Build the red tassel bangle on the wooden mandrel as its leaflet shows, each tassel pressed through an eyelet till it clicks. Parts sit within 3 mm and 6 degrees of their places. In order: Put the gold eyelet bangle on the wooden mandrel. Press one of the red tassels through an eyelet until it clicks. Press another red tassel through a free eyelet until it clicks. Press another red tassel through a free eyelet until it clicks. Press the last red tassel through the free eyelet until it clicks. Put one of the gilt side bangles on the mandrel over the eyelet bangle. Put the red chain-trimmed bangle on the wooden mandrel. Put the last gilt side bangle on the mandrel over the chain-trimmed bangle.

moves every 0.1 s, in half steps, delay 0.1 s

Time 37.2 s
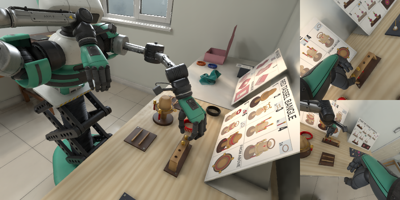C533 R462567380500600500556500417023t515528625i521566625m504566625r487567622l472568609e395515335 L541600361500600500437500577023t515472624i521434625m504434625r488433622l473431609e509561463

L501514501
hold
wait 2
L499500501t500495500i500505500m500504500r500505500l500505500
hold
L499502501t500495500i500505500m500504500r500505500l500505500
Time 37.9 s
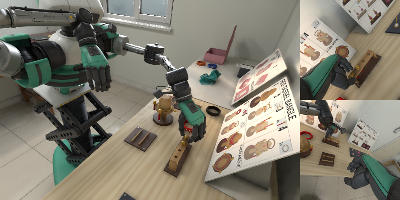C533 R462567380500600500556500417023t515528625i521566625m504566625r487567622l472568609e395515335 L542604361500600500437500577021t515471625i521435626m504435625r488434622l472433609e509562463

Lt500495500i500505500m500504500r500505500l500506500
Lt500495500i500505500m500504500r500505500l500506500
L500498500t500495500i500506500m500504500r500505500l500506500
Lt500500499i500501499m500505500r500505500l500506500
L500496500m500505500r500505500l500505500
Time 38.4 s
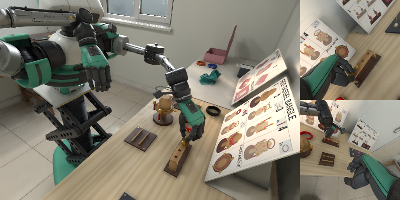C533 R462567380500600500556500417023t515528625i521566625m504566625r487567622l472568609e395515335 L542604361500600500436500577008t515465625i521442626m504441625r488443622l472442609e510563463

L500486500t500496499i500503499m500499500r500505500
L500472500500502500500t501489498i500506499m500499499
L499456499500510500500t501486497i500508499m500500499
L499444501500518500500i499508498m500503499
L500436506501526501500t501490497m500504498
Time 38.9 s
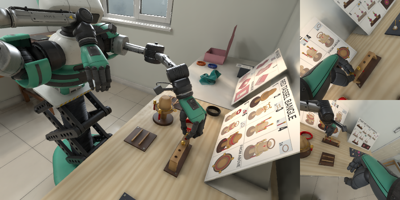C533 R462567380500600500556500417023t515528625i521566625m504566625r487567622l472568609e395515335 L542599361500600500438500579006t515463625i522443626m504441625r488449622l472447609e510561463

L499434513501532501500i499508497m500505498
L496438524499538501500
L493450538499538501500e513486535
L493462550500538500500
L491472555500538500500t502488496i499508497
